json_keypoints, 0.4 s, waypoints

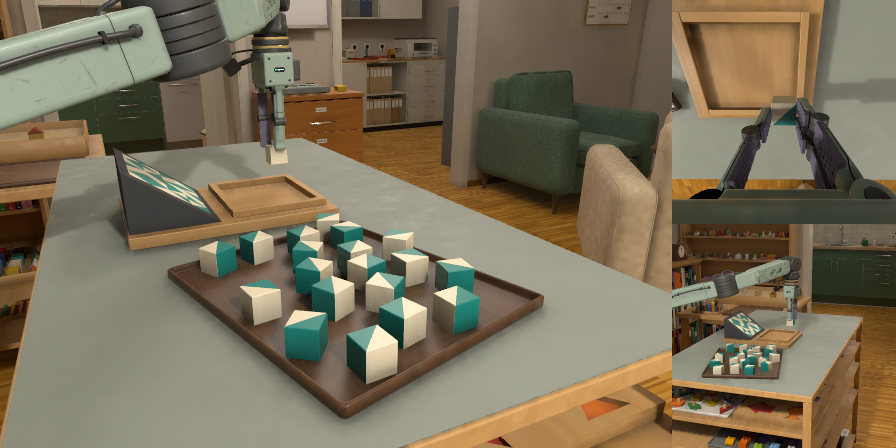R 763 373 109, 0 0 -100, 1 100 0, 31. Base. Camera 472 -538 272, 38 86 -33, 91 -41 -2
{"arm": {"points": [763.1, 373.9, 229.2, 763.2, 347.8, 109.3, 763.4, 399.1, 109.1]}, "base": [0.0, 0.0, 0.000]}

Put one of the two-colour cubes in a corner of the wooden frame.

{"arm": {"points": [764.0, 374.3, 223.3, 764.2, 350.4, 103.3, 764.4, 398.1, 103.3]}, "base": [-0.1, -0.1, 0.000]}
